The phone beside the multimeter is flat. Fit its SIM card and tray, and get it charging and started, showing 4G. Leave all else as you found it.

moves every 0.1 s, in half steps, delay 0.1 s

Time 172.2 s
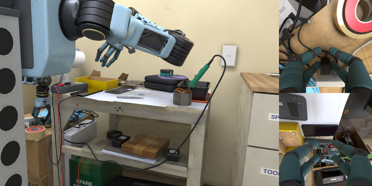C511 R464517513447584506475491403028t519478631i519522631m481521631r481478631e531500449 L381599552496600505420500441014t518515631i519485631m481483632r481517632e334528492

Lm500517494r500483494
R504502497505492493500 Lm500517493r500483493
hold
Lm500518493r500482493
hold
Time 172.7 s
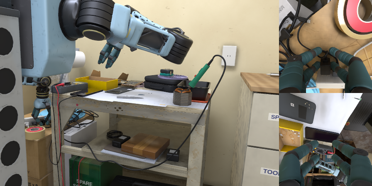C511 R466518513455589506487500401028t519478631i519522631m481521631r481478631e530498451 L381600552496600506420500441014t518515631i519485631m481483632r481517632e334528492

Lm500519493r500481493
L500502500r500481492
L498506502m500519492
L497508505m500520492r500480492
L495508505
L495506507m500521492
L495506507m500521491r500479491
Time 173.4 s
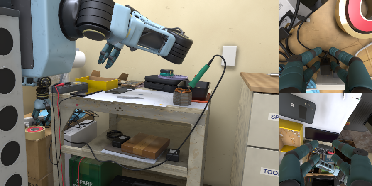C511 R466518513455589506487500401028t519478631i519522631m481521631r481478631e530498451 L380601553496600506420500441014t518515631i519485631m481483632r481517632e335528492

hold
Lm500522491
Lr500478491
Lm500522490r500478490
Lm500523490r500477490
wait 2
L498498500m500524490
L496498501500502498500m500524489r500476489
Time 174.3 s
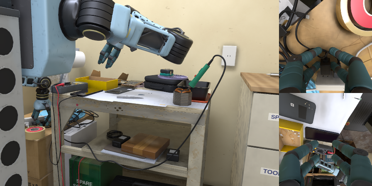C511 R466518513455589506487500401028t519478631i519522631m481521631r481478631e530498451 L380602554496600506419500441014t518515631i519485631m481483632r481517632e335528493

hold
L496498501m500525489r500475489
L496500503
Lm500525488r500475488
L496498503r500474488
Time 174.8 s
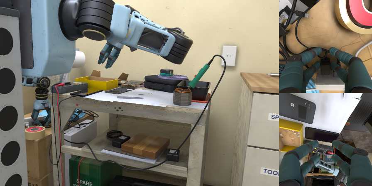C511 R466518513455589506487500401028t519478631i519522631m481521631r481478631e530498451 L379602554497600506419501441014t518515631i519485631m481483632r481517632e335528493

L496498503m500526488
hold
L498500502
Lm500527487r500473487
hold
hold
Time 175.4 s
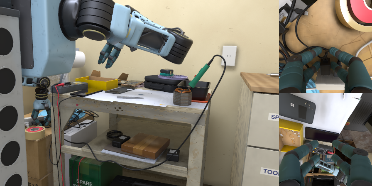C511 R466518513455589506487500401028t519478631i519522631m481521631r481478631e530498451 L379602555497600506419501441014t518515631i519485631m481483632r481517632e335528493

Lm500528487r500472487
Lm500528486r500472486
hold
Lr500471486
Lm500529486
L500498498m500529485r500471485
hold
L501498496r500470485
Lm500530485
R500498498 L501498496
Lm500530484r500469484
hold
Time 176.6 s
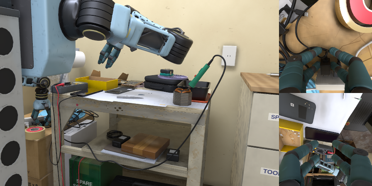C511 R466518513455589506487500401028t519478631i519522631m481521631r481478631e530498451 L379602554497600506419501441014t518515631i519485631m481483632r481517632e335528493

Lm500531484
hold
Lm500531483r500468483
Lm500532483
L498500498
hold
Lm500532482r500467482
Lm500533482
hold
Lr500467482
hold
Lm500534481r500466481
hold
hold
L498500500
Lm500535480r500465480
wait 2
Lm500535479
Lm500536479
L498498500
Lr500464479
L496498503m500536478
hold
L496500503m500537478
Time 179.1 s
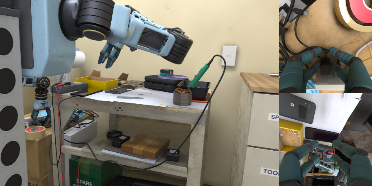C511 R466518513455589506487500401028t519478631i519522631m481521631r481478631e530498451 L378602555497600506419501441014t518515631i519485631m481483632r481517631e335528493

L496500503
L496500503r500463478
L496498503m500537477
hold
hold
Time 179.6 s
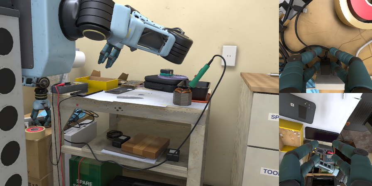C511 R466518513455589506487500401028t519478631i519522631m481521631r481478631e530498451 L378602555497600506419501441014t518515631i519485631m481483632r481517632e335528493

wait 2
L498498500
L496500503
hold
L496498503
L498498502
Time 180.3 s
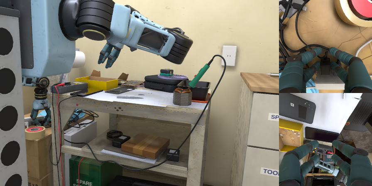C511 R466518513455589506487500401028t519478631i519522631m481521631r481478631e530498451 L377602556497600506419501441014t518515631i519485631m481483632r481517632e335528493

hold
hold
hold
Lt500510500i500490500m500528482r500472482
Lm500526483r500474483
Lm500525484r500475484
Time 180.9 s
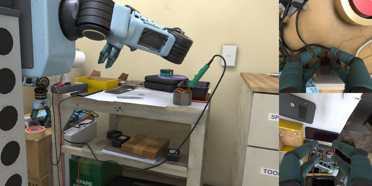C511 R466518513455589506487500401028t519478631i519522631m481521631r481478631e530498451 L377602556497600506419501441022t518519631i519481631m481483631r481517631e335528493

Lm500523486r500477486
Lm500522488r500478488
Lm500521489r500479489
Lm500520490r500480490
Lm500519491r500482491
Lm500517492r500483492
Lm500516493r500484493
Lm500515494r500485494
Lm500513494r500487494
L500492498m500512495r500488495
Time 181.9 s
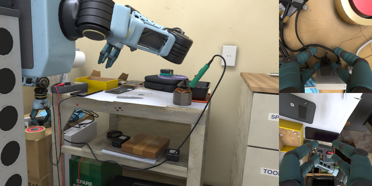C511 R466518513455589506487500401028t519478631i519522631m481521631r481478631e530498451 L377602556497600506419501441033t518525631i519476631m481483629r481517629e335528493

L500480498m500511496r500489496
L500466498m500510497r500490497
L500456500m500508497r500492498
L500454500m500507498r500493498
L500452500m500506498r500494498
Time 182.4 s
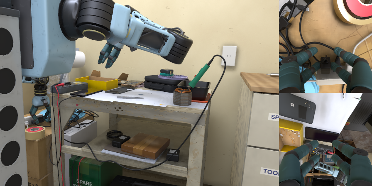C511 R466518513455589506487500401028t519478631i519522631m481521631r481478631e530498451 L377597556497600506419501441033t518525631i519476631m481482629r481518629e333526493

L500460500m500504499r500495499
Lm500503499r500496499
L500490498m500502500r500498500
Lm500501500r500499500
Lm500500501r500500501
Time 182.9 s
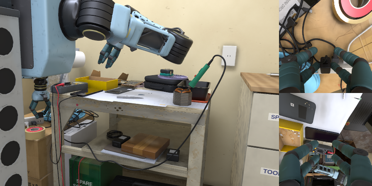C511 R466518513455589506487500401028t519478631i519522631m481521631r481478631e530498451 L377591556497600506419501441033t518525631i519475631m481481630r481519630e332525494

Lm500499500r500501500
Lm500498501r500502501
L504508497m500497500r500503500
L507516495m500496501r500504501
L511524492m500496501r500504501
L513528490
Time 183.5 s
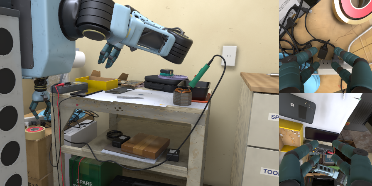C511 R466518513455589506487500401028t519478631i519522631m481521631r481478631e530498451 L377592556497600506419501441033t518525631i519475631m481478630r481522631e332525494

L511530492m500498500r500502500
L507532495
L504532497
L502530498
L501520496
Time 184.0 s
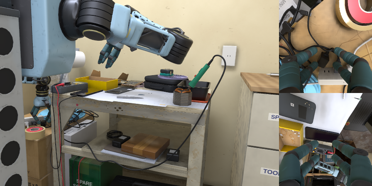C511 R466518513455589506487500401028t519478631i519522631m481521631r481478631e530498451 L379599555497600506419500441033t518525631i519475631m481475631r481525631e335527493

L501512496
L503506495
L503504495
L503504495
L503504495
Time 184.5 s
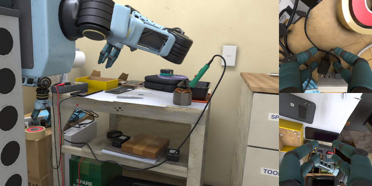C511 R466518513455589506487500401028t519478631i519522631m481521631r481478631e530498451 L380602554497600506419501441033t518525631i519475631m481475631r481525631e336528493

L503502495
L503502495
hold
hold
L500500498
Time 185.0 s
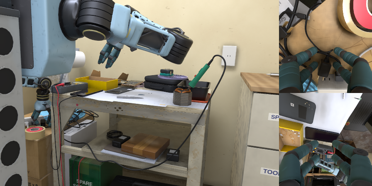C511 R466518513455589506487500401028t519478631i519522631m481521631r481478631e530498451 L381603554497600506419501441033t518525631i519475631m481475631r481525631e336529493

hold
hold
L500498498507508503500
L497498496513516508500
L497498494520522509500
L497498494522524511500
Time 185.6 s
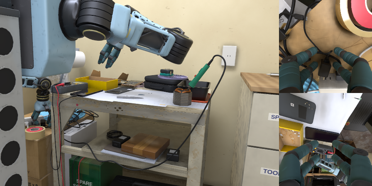C511 R466518513455589506487500401028t519478631i519522631m481521631r481478631e530498451 L380603554494599511416501446033t518525631i519475631m481475631r481525631e335529492

L497498494522526511500
L497498494520526513500
L497498496520524511500
L497498496520522511500
L497498496513516508500
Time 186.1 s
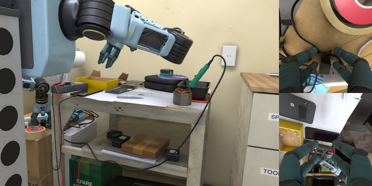C511 R466518513455589506487500401028t519478631i519522631m481521631r481478631e530498451 L380603553490596527407501463033t518525631i519475631m481475631r481525631e331528489

hold
hold
hold
L500498500491500495500
L500496502481502493500
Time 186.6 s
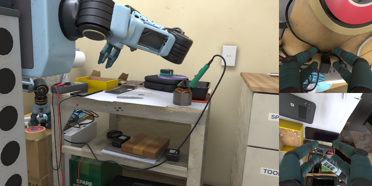C511 R466518513455589506487500401028t519478631i519522631m481521631r481478631e530498451 L379603553489594532405500468034t518525631i519475631m481475631r481525631e329528489

L498492502474502492500
L498492502472504490500
L498492500474510492500
L496494503479518493500
L494496501485524496500
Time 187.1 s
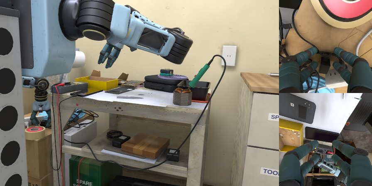C511 R466518513455589506487500401028t519478631i519522631m481521631r481478631e530498451 L379602553496599515404500471034t518525631i519475631m481475631r481525631e331527491

L494496499489526498500
L496496499494518499500
L498498498
hold
hold
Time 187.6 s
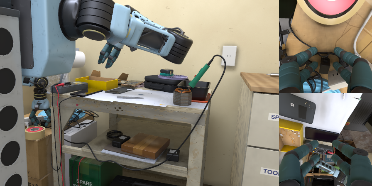C511 R466518513455589506487500401028t519478631i519522631m481521631r481478631e530498451 L379601553498600509401500484034t518525631i519475631m481475631r481525631e331525493

L498500502496510499500
L497500505492518499500
L495500509490524500500
L495500509490524500500
L495500505492518499500
